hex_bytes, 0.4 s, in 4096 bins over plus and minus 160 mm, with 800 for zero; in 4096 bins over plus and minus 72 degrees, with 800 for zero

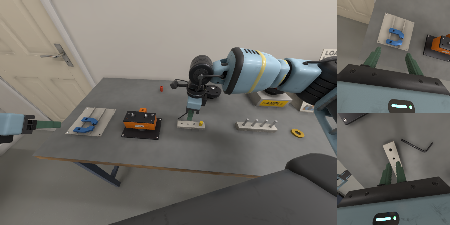R 94 372 328, -2 100 -1, 20 1 98, 14. L -395 287 216, 1 81 59, 100 0 -2, 66. Base. Head -14 47. Camera 445, 0 73 68, 100 0 0

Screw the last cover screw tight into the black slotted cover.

78B8148288057F6708E0680080080080080080065D800800800800800
